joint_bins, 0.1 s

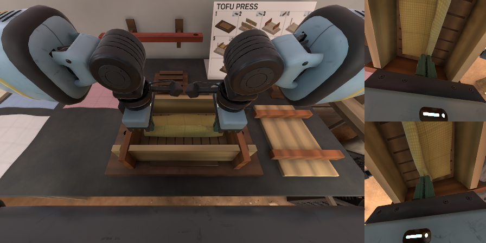R joints 137 33 -93 123 94 -88 -1, 431 -105 88, 9 -1 -100, 100 0 9, 2. L joints 137 32 -93 121 95 -87 -1, 434 96 87, 8 0 -100, -100 0 -8, 2. Torso joints 263. Base. Head 0 55. Camera 229 0 403, 57 0 -82, 0 -100 0

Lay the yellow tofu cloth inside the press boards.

126 128 127 132 125 129 132 1 127 128 127 132 125 129 132 4 128 128 128 128 128 128
